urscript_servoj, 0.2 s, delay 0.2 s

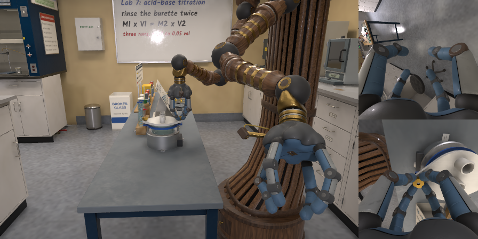R joints -26 23 -17 90 7 -112 92, 559 137 155, -1 0 -100, 67 -74 0, 21, tips 0 -20 178, 20 -3 178, 4 20 178, -20 3 178. L joints 24 58 89 77 -21 -48 -2, 440 1034 219, 30 68 -67, 54 -70 -46, 70, tips 0 45 179, 45 0 179, 0 -45 179, -45 0 179. Torso joints 482. Base. Camera 707 1437 522, -11 -95 -28, -99 11 -1
servoj([-0.4492, 0.4039, -0.2952, 1.5687, 0.1236, -1.9561, 1.6015]) # right
rq_move(228) # right
set_thumb([0.000, -0.020, 0.178]) # right
set_index([0.020, -0.003, 0.178]) # right
set_middle([0.004, 0.020, 0.178]) # right
set_ring([-0.020, 0.003, 0.178]) # right
servoj([0.4244, 1.0049, 1.5620, 1.3433, -0.3672, -0.8423, -0.0372]) # left
rq_move(164) # left
set_thumb([0.000, 0.045, 0.179]) # left
set_index([0.045, 0.000, 0.179]) # left
set_middle([0.000, -0.045, 0.179]) # left
set_ring([-0.045, 0.000, 0.179]) # left
set_torso([0.482])
set_base([0.000, 0.000, 0.0000])

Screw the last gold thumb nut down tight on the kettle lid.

servoj([-0.4512, 0.4041, -0.2936, 1.5689, 0.1223, -1.9580, 1.6127]) # right
rq_move(247) # right
set_thumb([0.001, -0.005, 0.170]) # right
set_index([-0.003, 0.002, 0.164]) # right
set_middle([-0.001, -0.002, 0.165]) # right
set_ring([0.002, -0.005, 0.165]) # right
servoj([0.4249, 1.0047, 1.5619, 1.3424, -0.3670, -0.8419, -0.0373]) # left
rq_move(163) # left
set_base([0.000, 0.000, 0.0001])
